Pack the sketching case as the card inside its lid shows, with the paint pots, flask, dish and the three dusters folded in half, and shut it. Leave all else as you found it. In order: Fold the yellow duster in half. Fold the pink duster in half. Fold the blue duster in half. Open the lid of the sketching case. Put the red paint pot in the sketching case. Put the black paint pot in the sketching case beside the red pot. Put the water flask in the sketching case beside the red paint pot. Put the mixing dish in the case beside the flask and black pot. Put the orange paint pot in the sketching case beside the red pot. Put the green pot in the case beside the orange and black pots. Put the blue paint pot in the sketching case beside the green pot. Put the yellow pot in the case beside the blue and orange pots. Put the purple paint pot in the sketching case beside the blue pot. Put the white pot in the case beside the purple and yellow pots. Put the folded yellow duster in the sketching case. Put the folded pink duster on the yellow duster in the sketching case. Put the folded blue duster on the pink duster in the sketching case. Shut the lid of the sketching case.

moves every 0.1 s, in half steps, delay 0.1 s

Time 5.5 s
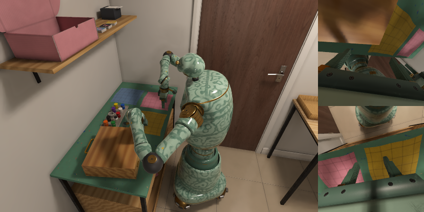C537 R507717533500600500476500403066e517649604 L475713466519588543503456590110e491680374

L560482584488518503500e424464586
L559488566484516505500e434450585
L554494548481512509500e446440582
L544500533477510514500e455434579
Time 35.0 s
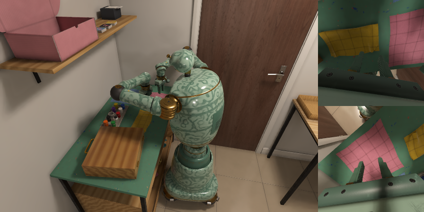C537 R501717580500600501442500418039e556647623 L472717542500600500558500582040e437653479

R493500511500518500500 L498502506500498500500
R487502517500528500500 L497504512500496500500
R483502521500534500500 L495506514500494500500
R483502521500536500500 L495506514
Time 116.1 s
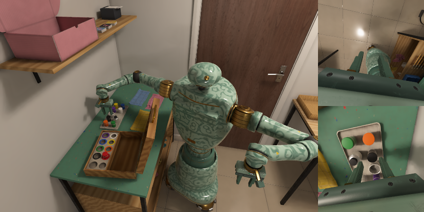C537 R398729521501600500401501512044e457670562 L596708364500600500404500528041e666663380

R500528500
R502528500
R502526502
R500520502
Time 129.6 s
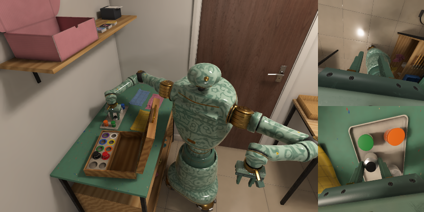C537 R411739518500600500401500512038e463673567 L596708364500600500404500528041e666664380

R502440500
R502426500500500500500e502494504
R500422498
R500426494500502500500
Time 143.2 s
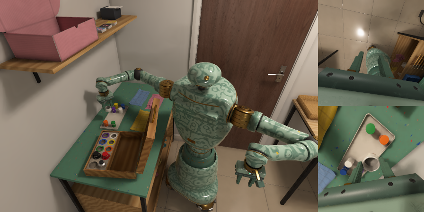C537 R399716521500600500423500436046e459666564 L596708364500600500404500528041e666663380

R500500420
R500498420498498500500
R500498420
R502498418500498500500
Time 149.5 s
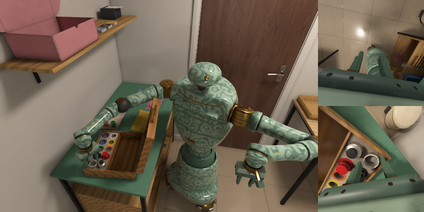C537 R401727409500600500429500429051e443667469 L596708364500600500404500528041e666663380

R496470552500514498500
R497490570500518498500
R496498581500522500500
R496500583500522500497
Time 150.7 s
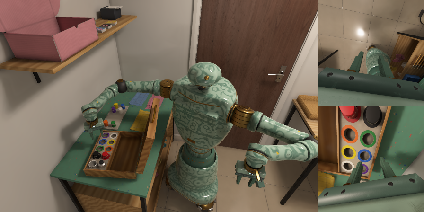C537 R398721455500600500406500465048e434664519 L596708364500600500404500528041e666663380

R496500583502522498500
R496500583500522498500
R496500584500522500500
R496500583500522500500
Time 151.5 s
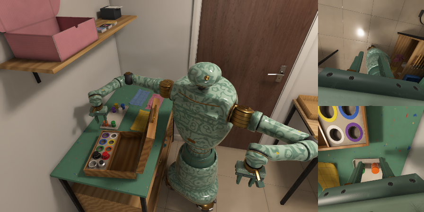C537 R396721491500600500400500498045e444664546 L596708364500600500404500528041e666663380

R497516568500520500500
R498528552500514500500
R498526528
R501520510
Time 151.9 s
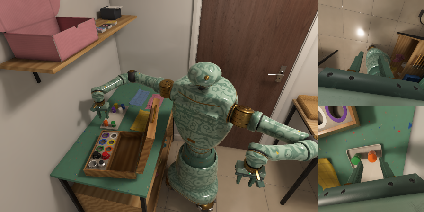C537 R395725506500600500401500511045e449664554 L596708364500600500404500528041e666663380

R500520502
R500524500
R500528500
R502528502
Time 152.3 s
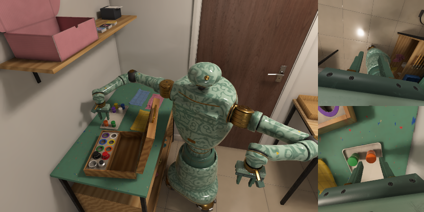C537 R395730507500600500401500512045e449664554 L596708364500600500404500528041e666663380

R502526502
R500526502
R500522502
R500514502
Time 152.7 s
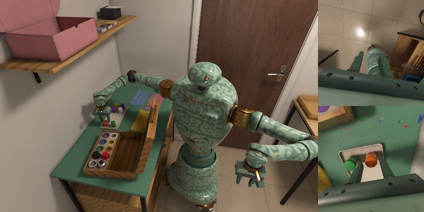C537 R395736507500600500401500512045e449665553 L596708364500600500404500528041e666663380

hold
hold
hold
R500500500500500500460
R500500500500500500460
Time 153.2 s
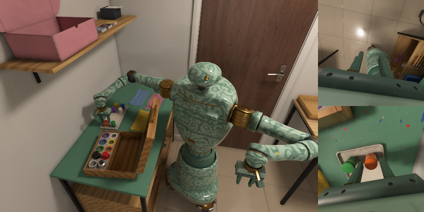C537 R395738507500600500401500512045e449665553 L596708364500600500404500528041e666663380

R500500500500500500462
hold
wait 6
R500482498
R500462498
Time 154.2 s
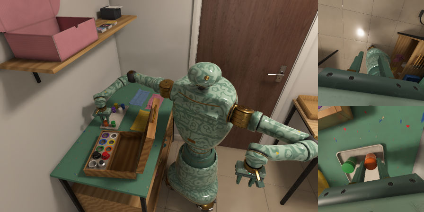C537 R395738507500600500401500512031e448665552 L596708364500600500404500528041e666663380

R500442500
R502430498502502498500
R504430494
R505440484
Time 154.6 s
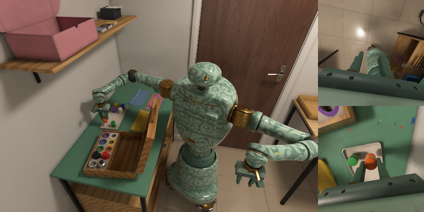C537 R395727507500600500401500513031e449664554 L596708364500600500404500528041e666663380

R510460465500500500500
R516480447
R521492434
R523498430
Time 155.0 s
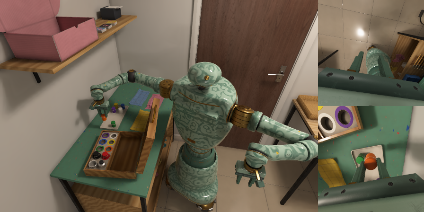C537 R397718500500600500401500513031e448663551 L596708364500600500404500528041e666663380

R523498428
R523498428
R523500428
R523500428e477498458
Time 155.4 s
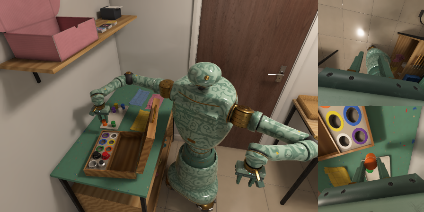C537 R402717484501600501401501513031e443664544 L596708364500600500404500528041e666663380

R523500428e479494455
R523498430
R523500430
R523498428
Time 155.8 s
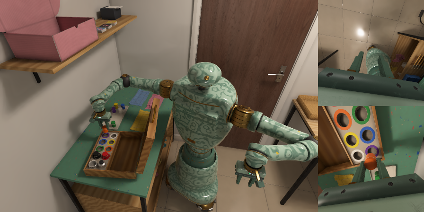C537 R407717469501600501401501513031e438664534 L596708364500600500404500528041e666663380

R523498428
R523500428500500502500
R523500428
R523500430
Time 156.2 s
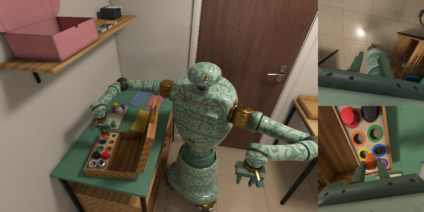C537 R412718453501600501401501513031e435664521 L596708364500600500404500528041e666663380

R520512442
R515526459
R506532477
R502530494
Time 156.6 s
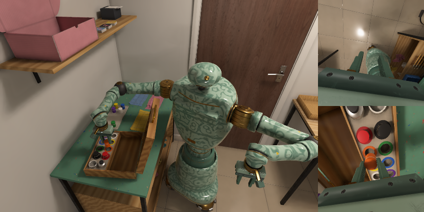C537 R417721440500600501401500513031e433665510 L596708364500600500404500528041e666663380

R502518502
hold
hold
R500498500
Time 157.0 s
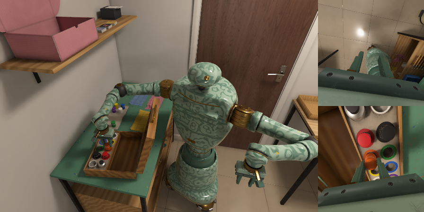C537 R417725439500600500401500513031e433667510 L596708364500600500404500528041e666663380

hold
R500500502
R500504504498498500500
R500506504
R500508502
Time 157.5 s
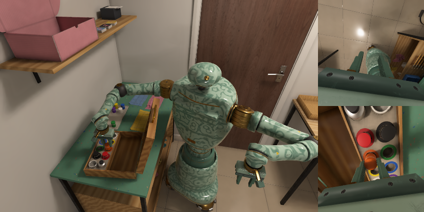C537 R417726440500600500401500512031e433668510 L596708364500600500404500528041e666663380

R502508500
R502508500
R500506500
R500508500
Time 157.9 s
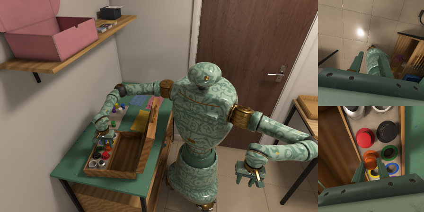C537 R417728440500600500401500512031e433668510 L596708364500600500404500528041e666663380

R500508500
R500508500500500502500
R500508502
R502508502
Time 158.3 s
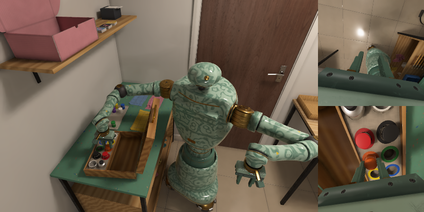C537 R417730439500600500401500512031e433669510 L596708364500600500404500528041e666663380

R500506500
R500498500
hold
hold
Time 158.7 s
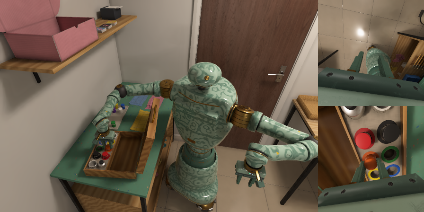C537 R417730439500600500401500512031e433669510 L596709364500600500404500528041e666663380

hold
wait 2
R502500502500500500510
hold
hold
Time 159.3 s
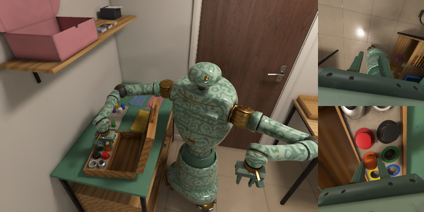C537 R417730439500600500401500512041e433669510 L596708364500600500404500528041e666663380

R500498500
hold
R500494500
R500484500
R500470500
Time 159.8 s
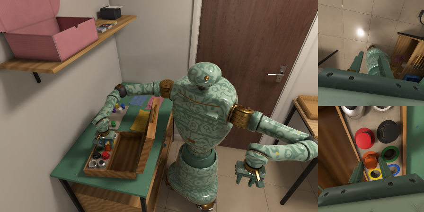C537 R417729439500600500401500512041e433669510 L596708364500600500404500528041e666663380

R499460510
R498460530
R496470552
R493486569500500498500
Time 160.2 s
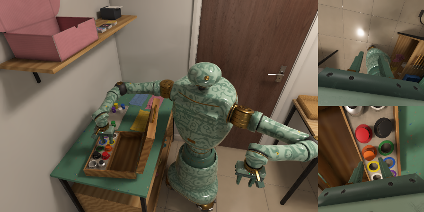C537 R416721444499600500401499512041e433666513 L596708364500600500404500528041e666663380

R492498579
R492502585
R494502583
R492500585
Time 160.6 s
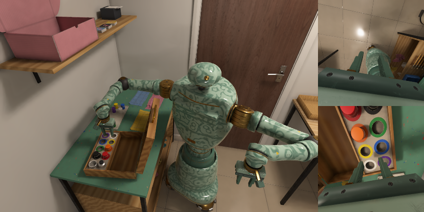C537 R414721461500600500401500512041e436665528 L596708364500600500404500528041e666663380

R492500583
R492500583
R492500583
R492500585
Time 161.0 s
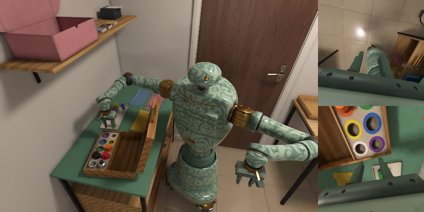C537 R412721479500600499401500512041e442664543 L596708364500600500404500528041e666663380

R492502585
R492502583
R493508575
R494520563
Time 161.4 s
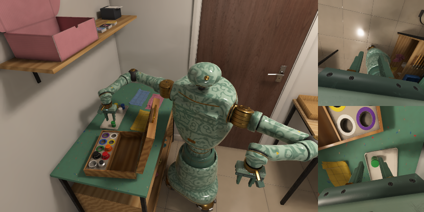C537 R410722497500600500401500512041e451663555 L596708364500600500404500528041e666663380

R495526544
R500524522500500498500
R500520506
R500522500
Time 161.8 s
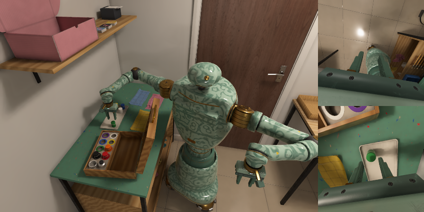C537 R409727504501600500401501512041e455663560 L596708364500600500404500528041e666663380

R500526500
R500528502e498512500
R500528502e498510498
R500528502
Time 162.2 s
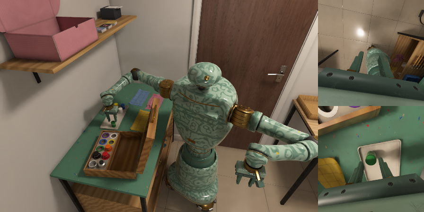C537 R409733505501600500401501512041e454664560 L596708364500600500404500528041e666663380

R502526502
R500518502
R500510502
hold
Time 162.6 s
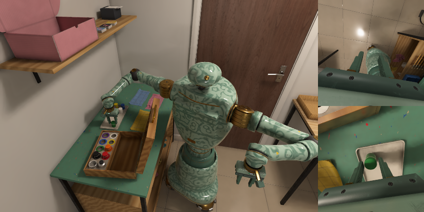C537 R409738505501600500401501512041e454664559 L596708364500600500404500528041e666663380

R502500500
hold
hold
R500498500500500500460
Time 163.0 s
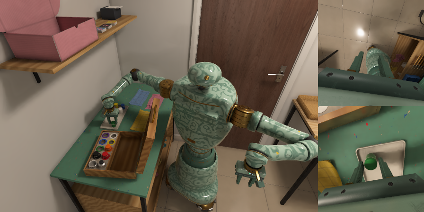C537 R409738505501600500401501512041e454664559 L596708364500600500404500528041e666663380

hold
hold
hold
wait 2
R500482500
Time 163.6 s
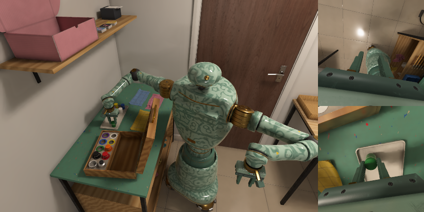C537 R409738505501600500401501512031e454664559 L596708364500600500404500528041e666663380

R500462500
R500442500
R500430498502500500500
R499430492
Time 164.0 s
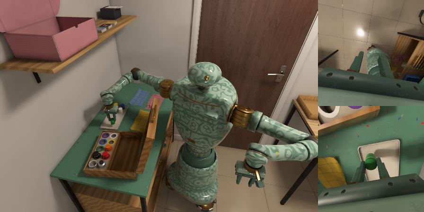C537 R409729505500600500401500512031e455663560 L596708364500600500404500528041e666663380

R499440484
R497460464
R494480442500502502500
R491494428
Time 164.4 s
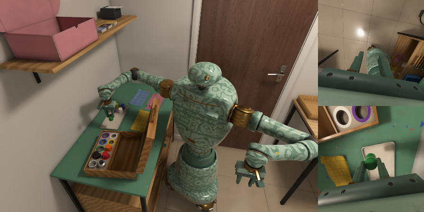C537 R409718499500600500401500512031e453662558 L596708364500600500404500528041e666663380

R491498424
R493500424
R493500424
R493500422
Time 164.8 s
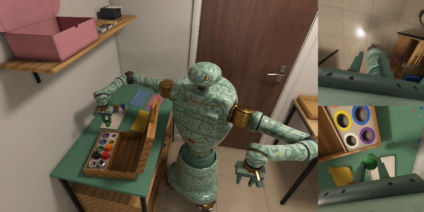C537 R407717483500600501401500513031e445664547 L596708364500600500404500528041e666663380

R493500422
R493498424
R493498426e475498432
R491500424
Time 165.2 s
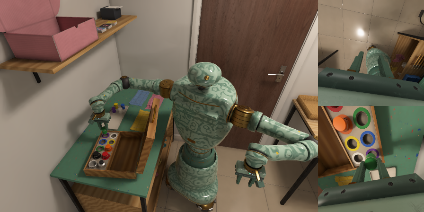C537 R405717466500600501401500513031e438665532 L596708364500600500404500528041e666663380

R491498422
R493500424
R493502428
R494512438
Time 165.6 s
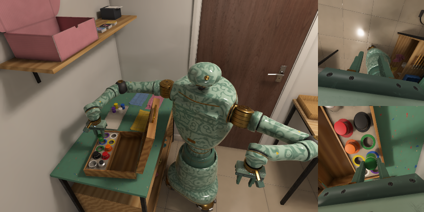C537 R404718449500600500401500513031e434665517 L596708364500600500404500528041e666663380

R495524452
R498532476
R500530494500498502500
R500518502
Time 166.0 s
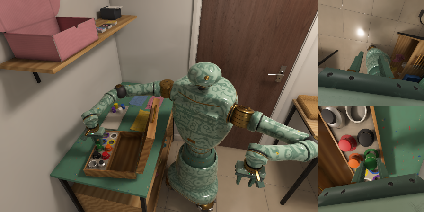C537 R403723440500600501401500513031e433667506 L596709364500600500404500528041e666663380

hold
hold
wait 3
R500502502
R500504502498500498500
